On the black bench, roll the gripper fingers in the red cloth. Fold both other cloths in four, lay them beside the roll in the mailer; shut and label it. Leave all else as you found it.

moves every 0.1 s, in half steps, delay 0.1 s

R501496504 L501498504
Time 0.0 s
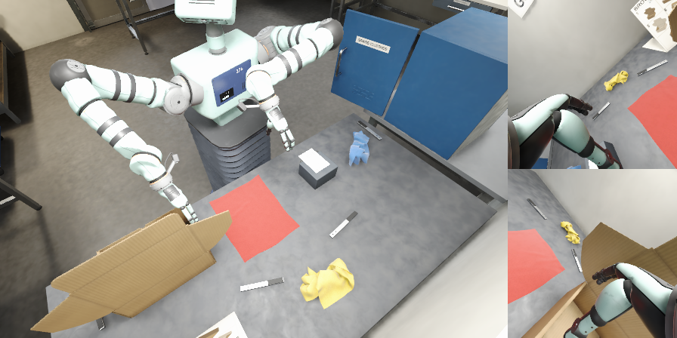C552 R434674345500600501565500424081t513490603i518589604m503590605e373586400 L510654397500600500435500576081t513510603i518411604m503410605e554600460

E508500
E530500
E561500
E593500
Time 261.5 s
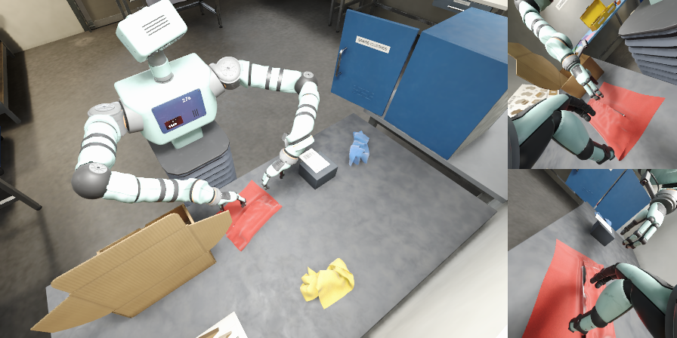C552 R462713370500600500594500533063t513503605i518579606m503578605e394617343 L505695384500600501585500553056t513495605i518426605m504427605e540648465

R484502512500468500500t500503500m500496500
R484504512501466502500i500497500
R483508511501468502500i500500499m500499500
R481518512500474500500t500510500i500495500m500497500
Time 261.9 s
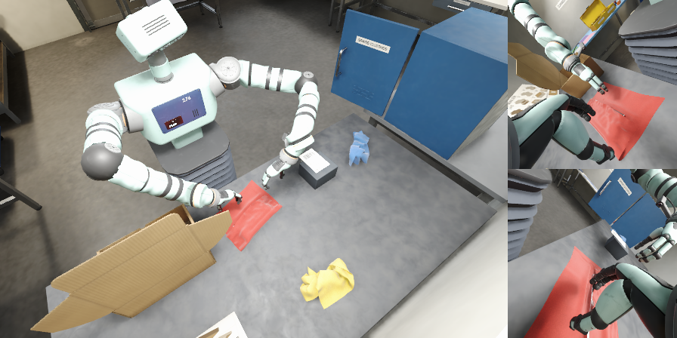C552 R459714372500600500583500556058t513504605i518575606m503574605e403609350 L505695384500600501585500553056t513495605i518426605m504427605e540648465

R479528511500478500500t500501500i500499500m500499500
R477534510500478500500t500507500i500495501m500497500
R480536507500480500500t500496500i500501500m500501500
R488532504500488500500
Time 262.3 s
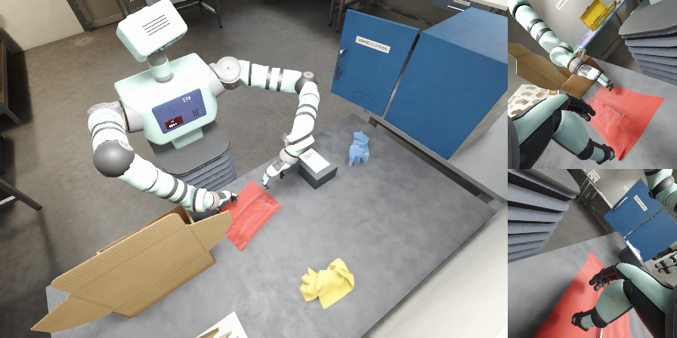C552 R455721374500600500572500570050t513509605i517572606m503572606e406614350 L505695384500600501585500553056t513495605i518426605m504427605e540648465

R492524503
R496518505
R498514507500504500500
R497506512500508500500
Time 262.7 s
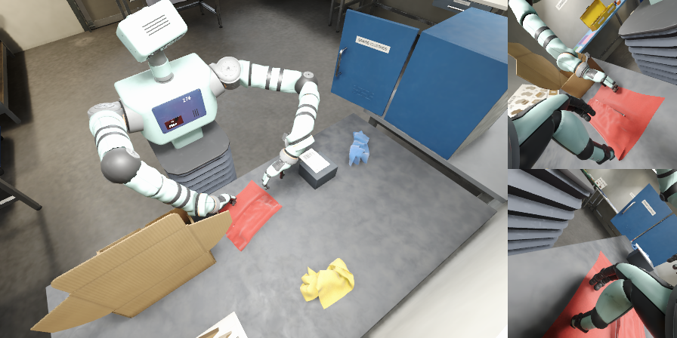C552 R454727375500600500570500572055t513506605i518574606m503573605e407619349 L505695384500600501585500553056t513495605i518426605m504427605e540648465

R493500520500510500500
R493502523500512500500
R493502523500512500500
R494502525500512500500i500500499
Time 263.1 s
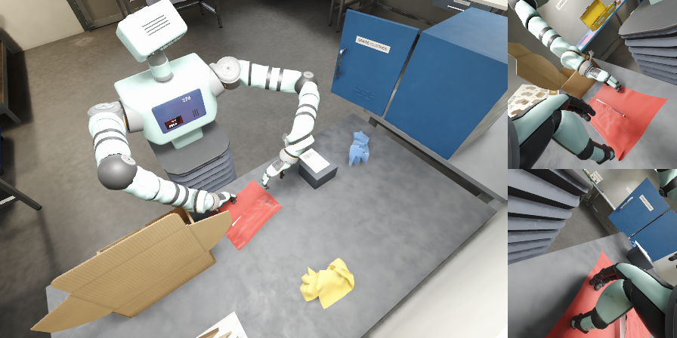C552 R454728379500600500575500566056t512505605i517574606m503573605e401623345 L505695384500600501585500553056t513495605i518426605m504427605e540648465

R494500525500512500500t501500499
R494500525500512500500m500502500
R497500525500512500500
R497500525500510500500i500500501
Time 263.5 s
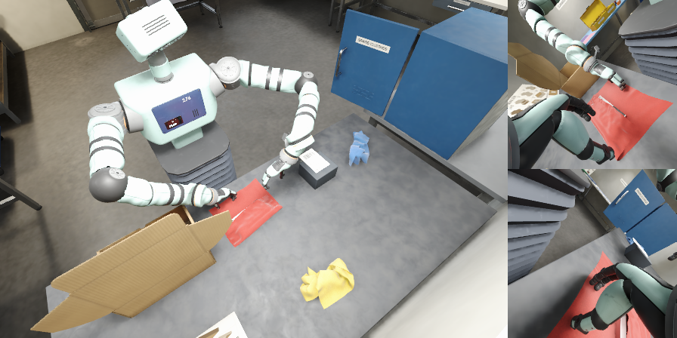C552 R453728383500600500580500560055t513505604i517574605m503573605e395629341 L505695384500600501585500553056t513495605i518426605m504427605e540648465

R497500522500510500500t500500501m501502501
R498500517500508500500
R496500511500504500500
R498500507i501500500
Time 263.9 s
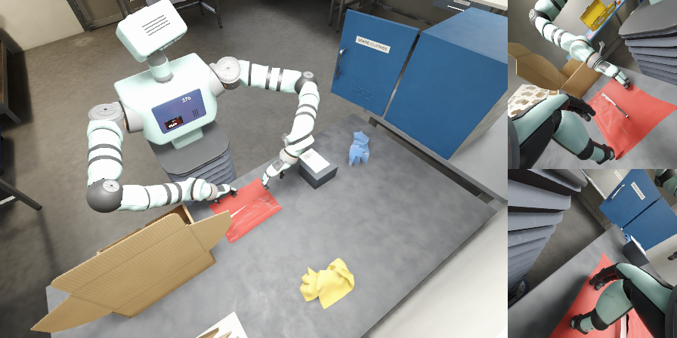C552 R453728387500600500584500554056t513505605i517574606m503574605e390638339 L505695384500600501585500553056t513495605i518426605m504427605e540648465

hold
Rt500502500i500499500m500499500
Rt500507500i500496500m500498500
Rt500511500i500494500m500496500 L496498501t500501500i500499500m500499500
Ri500494500 L491502502500502500500
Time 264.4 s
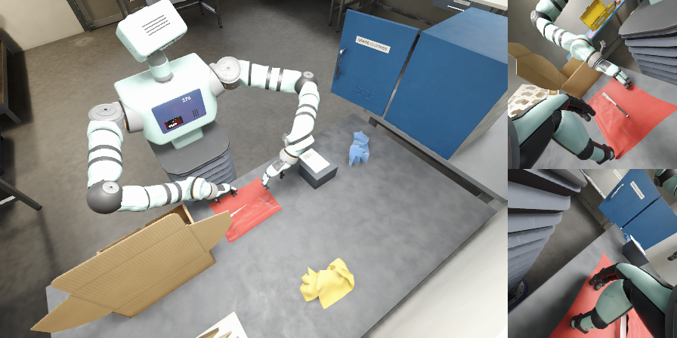C552 R453728388500600500585500553053t513507605i518572606m503573605e390638339 L505695384500600501585500553056t513495605i518426605m504427605e540648465

Rt500506500m500497500 L483508501t500503500i500497500m500496500
Ri500497500m500496500 L470514500498504501500t500503500
Ri500497500m500496500 L459522499498504501500t500503500i500497500
L453526498500504500500t500504500i499496500m500496500
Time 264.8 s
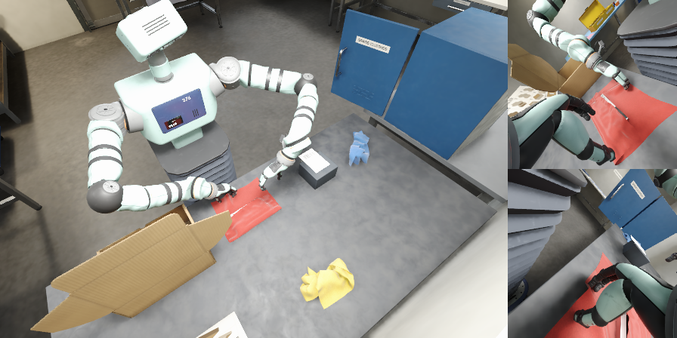C552 R453727388500600500585500553042t512513605i518568606m503569605e390638339 L500698384499600500586500551061t513497605i518424605m504423605e539651463

L452528499500506500500
Rm500498500 L452528499498506501500t500505500i500495500m500495500
L452528499498506501500i500497500m500497500
L452528499498506501500t500506500i500495500m500495500
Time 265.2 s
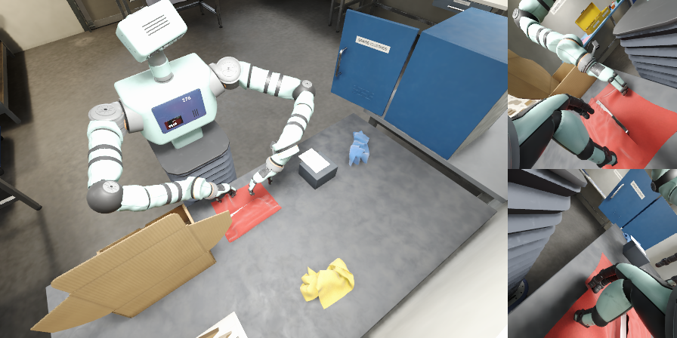C552 R453727388500600500585500553040t512513605i517566606m503566605e390638339 L490705383499600500588501548071t513502605i518419605m504419605e537656459

L453530498t500503500i500497500m500497500
L458530497500502500500t500503500i500497500m500497500
L463528498i500499500
L465528497
